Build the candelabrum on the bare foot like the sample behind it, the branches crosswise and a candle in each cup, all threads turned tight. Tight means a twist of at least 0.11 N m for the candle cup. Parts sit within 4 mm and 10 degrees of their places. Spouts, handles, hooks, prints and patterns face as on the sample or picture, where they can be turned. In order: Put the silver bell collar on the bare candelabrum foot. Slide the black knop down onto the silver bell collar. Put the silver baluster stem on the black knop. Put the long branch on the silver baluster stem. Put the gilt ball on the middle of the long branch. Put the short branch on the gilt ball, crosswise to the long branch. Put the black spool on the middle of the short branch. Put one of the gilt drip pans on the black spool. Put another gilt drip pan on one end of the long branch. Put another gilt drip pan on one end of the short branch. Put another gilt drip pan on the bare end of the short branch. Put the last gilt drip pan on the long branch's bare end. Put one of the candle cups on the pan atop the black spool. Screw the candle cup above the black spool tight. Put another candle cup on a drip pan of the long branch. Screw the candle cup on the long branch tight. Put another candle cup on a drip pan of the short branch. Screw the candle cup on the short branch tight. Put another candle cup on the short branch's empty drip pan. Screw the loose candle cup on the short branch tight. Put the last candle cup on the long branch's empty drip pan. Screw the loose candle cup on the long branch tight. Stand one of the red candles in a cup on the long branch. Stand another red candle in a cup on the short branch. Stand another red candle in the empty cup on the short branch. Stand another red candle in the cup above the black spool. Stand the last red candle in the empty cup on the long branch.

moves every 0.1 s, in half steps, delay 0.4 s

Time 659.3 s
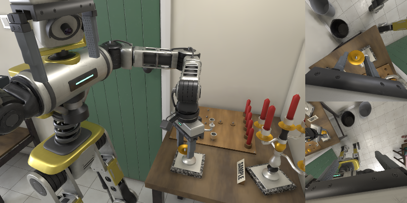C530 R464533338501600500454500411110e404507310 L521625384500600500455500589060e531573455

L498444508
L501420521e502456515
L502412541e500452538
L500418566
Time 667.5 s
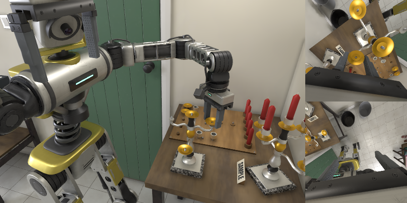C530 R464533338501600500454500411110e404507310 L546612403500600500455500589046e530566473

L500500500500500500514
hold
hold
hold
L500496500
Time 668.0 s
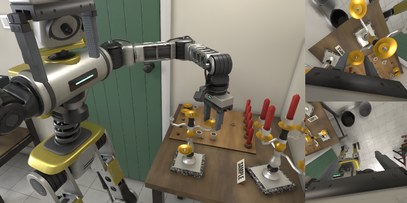C530 R464533338501600500454500411110e404507310 L546614403500600500455500589046e530567473

L499480503
L500464507
L498460527
L497468551
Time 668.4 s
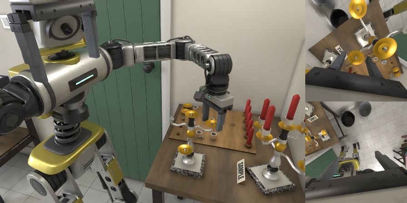C530 R464533338501600500454500411110e404507310 L546614403500600500455500589060e530567473

L495490583
L494512605
L493530617
L492542620
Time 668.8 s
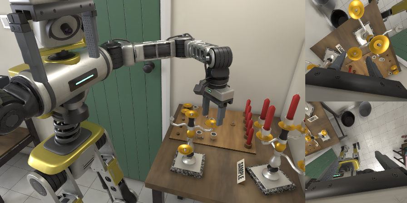C530 R464533338501600500454500411110e404507310 L546608406500600500455500589060e529564475

L491550618
L490556617
L490560614
L489562612
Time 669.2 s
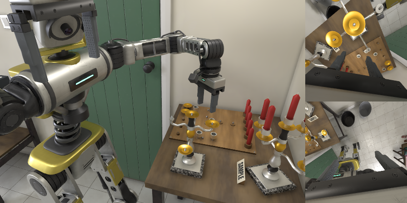C530 R464533338501600500455500411110e404507310 L545609427500600500455501589060e521565494

L490566610
L489570608
L490572605
L489572603
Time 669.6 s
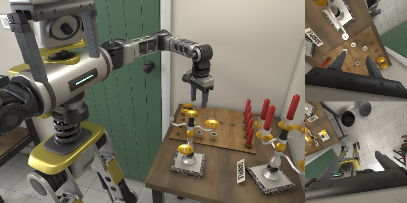C530 R464533338501600500454500411110e404507310 L543621452500600500455500589060e505567513

L488570599e456492520
L490566591e467498515
L492552571
L495536550
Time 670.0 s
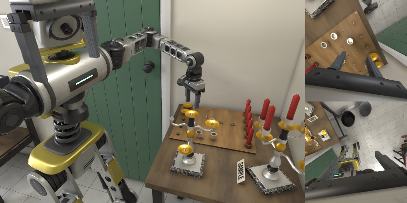C530 R464533338501600500454500411110e404507310 L541636475500600500455500589060e489565523

L496524531
L497514518
L498506508
L499502503
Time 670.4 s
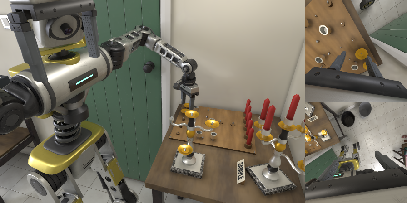C530 R464533338501600500455500411110e404507310 L539649494500600500455500589060e482563526

hold
hold
hold
L502512499
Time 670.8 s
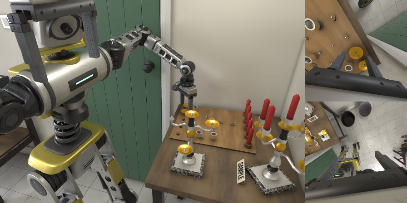C530 R464533338501600500454500411110e404507310 L538653499500600500455500589060e481563527

L502524499
L500530500
L500528500
L500524500
L500516500
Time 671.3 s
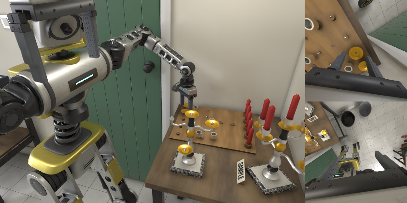C530 R464533338501600500454500411110e404507310 L538655499500600500455500589060e482563526

L500508500
hold
hold
L500500500500500500481
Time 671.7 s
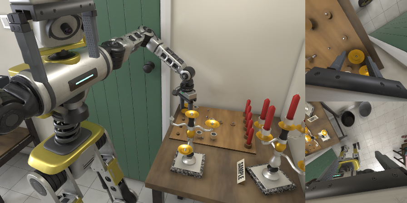C530 R464533338501600500455500411110e404507310 L538661499500600500455500589060e485564525

hold
hold
hold
hold
L500500500500500500494
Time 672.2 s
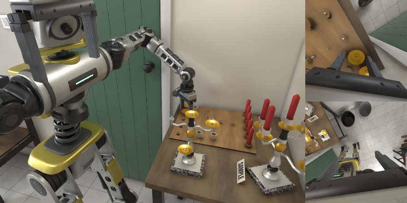C530 R464533338501600500455500411110e404507310 L538661499500600500455500589049e485564525

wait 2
L500486500
L500470496
L494460475500504500500
L491454451500510500500
L488442427500516500500
L485432411500520500500
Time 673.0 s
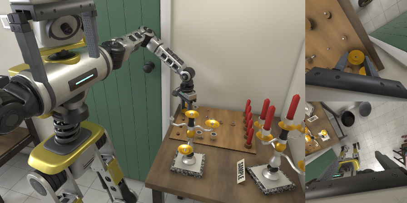C530 R464533338501600500454500411110e404507310 L538660499500600500455500589046e485564525

L483428400500524500500
L481428397500526500500
L481428397499528503500
L480428395499528503500
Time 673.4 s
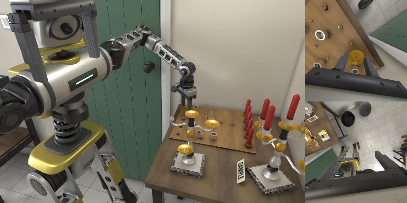C530 R464533338501600500454500411110e404507310 L536650490500600500461500592046e483563526

L478430396500528500500
L477432394500528500500
L474434394498526501500
L472438393498526501500e585496429
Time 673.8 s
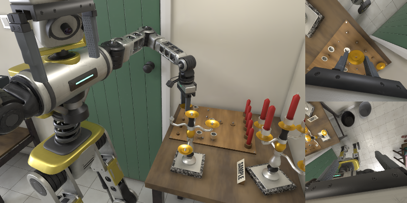C530 R464533338501600500454500411110e404507310 L532634468500600500479500598046e489564524

L469446397500524500500e583488421
L467454405500520500500e572488415
L470470425498516501500e550490429
L474482446498510501500
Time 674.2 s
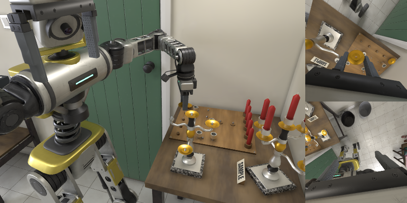C530 R464533338501600500455500411110e404507310 L527617442500600500502500600046e509567509

L480494468500506500500
L487498480500504500500
hold
L498500497
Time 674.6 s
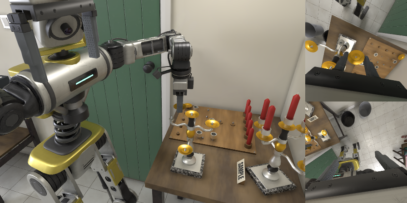C530 R464533338501600500455500411110e404507310 L521609425500600500515500599046e520565497

hold
hold
hold
L491502489
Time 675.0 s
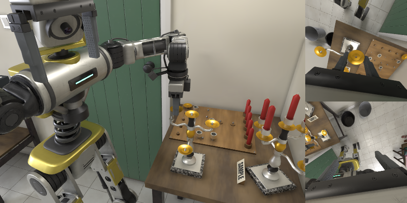C530 R464533338501600500454500411110e404507310 L517608420500600500518500598046e523564491

L480504479
L477506474
L481508477
L490512487
L495518496
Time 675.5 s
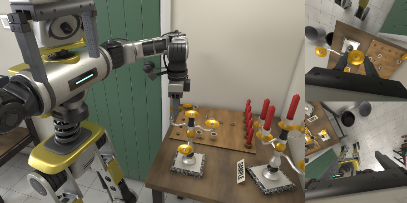C530 R464533338501600500454500411110e404507310 L517609419500600500518500598046e523564490

L498518501
L501516502
L500510500
L500504500
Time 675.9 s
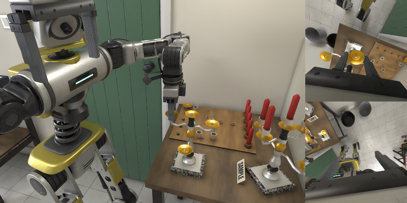C530 R464533338501600500454500411110e404507310 L513610415500600500518500598046e526565485

hold
hold
L500500500500500500514
hold
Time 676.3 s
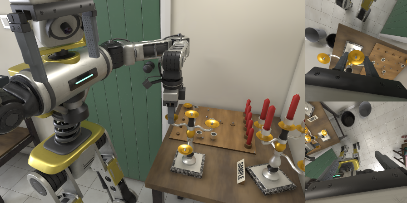C530 R464533338501600500455500411110e404507310 L513614415500600500518500598046e526567485

hold
hold
L500490500
L501472502500498500500
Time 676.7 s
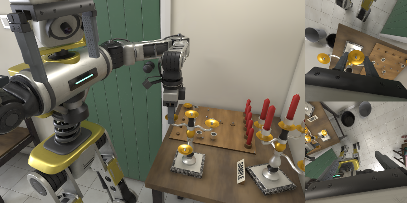C530 R464533338501600500455500411110e404507310 L513614415500600500518500598059e526567485

L507462512500492500500
L515464528500488500500
L527478551500482500500
L538496577500474500500
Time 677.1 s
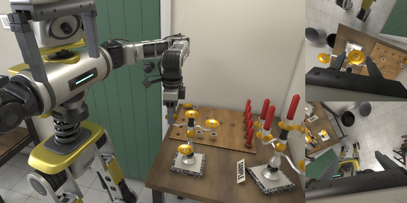C530 R464533338501600500455500411110e404507310 L513612415500600500518500598060e526566485

L544516598500466500500
L546530605500462500500
L543540608500460500500
L540546607500460500500
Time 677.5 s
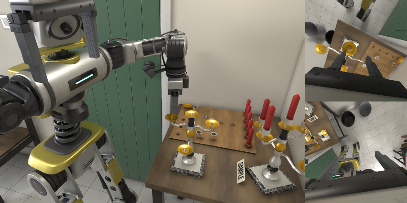C530 R464533338501600500454500411110e404507310 L517606423500600500507500600060e523564492

L536550605502458499500
L533552604502456499500
L532554605500456500500e431494540
L530556606500456500500e437496532
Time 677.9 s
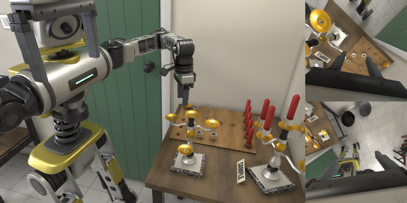C530 R464533338501600500455500411110e404507310 L527613446500600499479501598060e506565512

L526558604502458499500e447496525
L524560603502458499500e458494516
L522560604500458500500
L519562603500460500500
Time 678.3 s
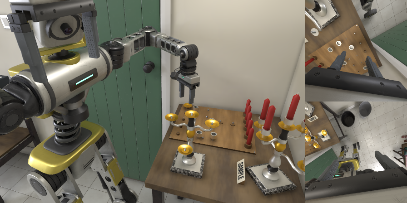C530 R464533338501600500454500411110e404507310 L534625468500600499449500586060e490564523

L517562600502464499500
L516562594502466499500
L512552580500472500500
L511540559500482500500
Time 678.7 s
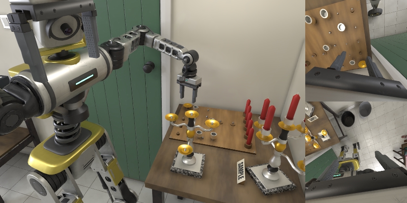C530 R464533338501600500454500411110e404507310 L539639494500600500422500563060e479563527

L509526537502490499500
L506518522502494499500
L505510511
hold
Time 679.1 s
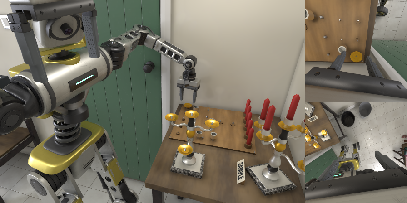C530 R464533338501600500455500411110e404507310 L542651511499600500411500546060e480563527

hold
hold
hold
hold
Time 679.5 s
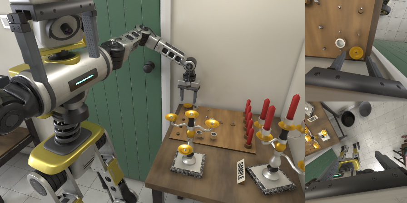C530 R464533338501600500454500411110e404507310 L543653514500600500410500543060e481563527

L500512500
L500524500
L500530500
L500528500
L498522501
L499516498
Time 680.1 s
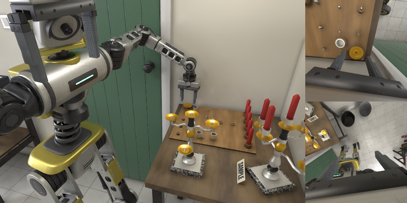C530 R464533338501600500455500411110e404507310 L543654514500600500410500543060e482563526

L500510500
L500504500
hold
L500500500500500500481
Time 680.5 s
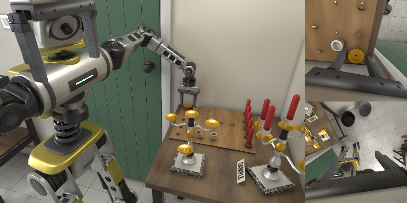C530 R464533338501600500455500411110e404507310 L543660514500600500410500543060e485564525

hold
hold
hold
hold
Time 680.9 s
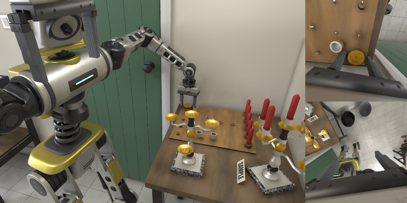C530 R464533338501600500455500411110e404507310 L543661514500600500410500543060e485564525

L500500500500500500494
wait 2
L499480498
L498458492
L494440471e468494513
L488432446e469496510
L485428422e478496506
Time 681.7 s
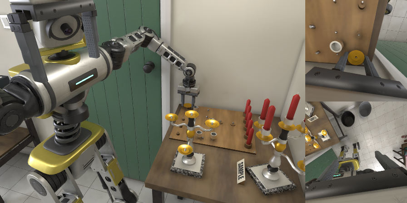C530 R464533338501600500454500411110e404507310 L543661514500600500410500543047e485564525

L483428407498500501500e492498502
L484432397e506504499
L486436393
L489442391
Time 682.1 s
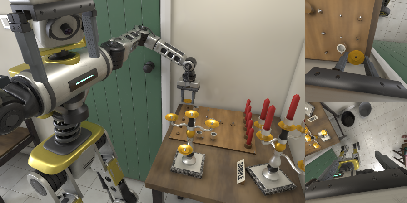C530 R464533338501600500454500411110e404507310 L542650508500600500410500543047e479563527

L492448388
L495452385
L499456383
L501462387500500500500
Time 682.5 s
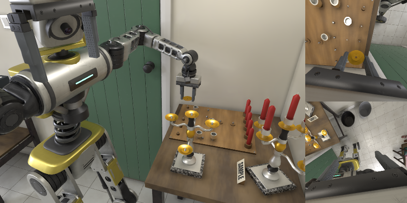C530 R464533338501600500455500411110e404507310 L538635487500600500410500543047e480563527

L502470393
L503482414
L502492438
L500496462
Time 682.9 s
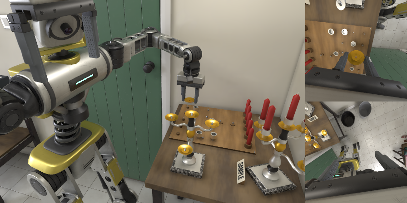C530 R464533338501600500454500411110e404507310 L537624462500600500410500543047e494565521

L501498478
L503500489
hold
L500502500
